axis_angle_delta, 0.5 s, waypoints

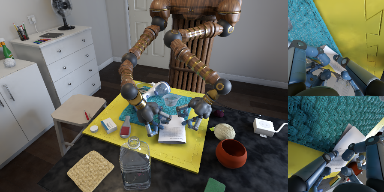R 811 36 784, -20 54 -82, 6 84 54, 14, tips 0 0 179, 34 0 132, 0 34 132, -34 0 132. L 735 143 786, 24 -52 -82, -34 74 -57, 14, tips 0 0 179, 34 0 132, 0 -34 132, -34 0 132. Camera 1476 240 1468, -75 -34 -57, -40 92 -3

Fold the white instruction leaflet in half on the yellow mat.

right position: 0.0 0.1 0.0; rotation: 0.09 -0.54 0.83 0.4; gripper: 1.8; thumb: 0.0 -0.2 0.2; index: 0.0 0.0 0.0; middle: 0.0 0.0 0.0; ring: 0.0 0.0 0.0
left position: -2.9 -0.8 3.0; rotation: 0.60 -0.66 0.44 0.2; gripper: 1.5; thumb: 0.0 0.1 0.1; index: 0.0 0.0 0.1; middle: 0.0 0.0 0.0; ring: 0.0 0.0 0.0
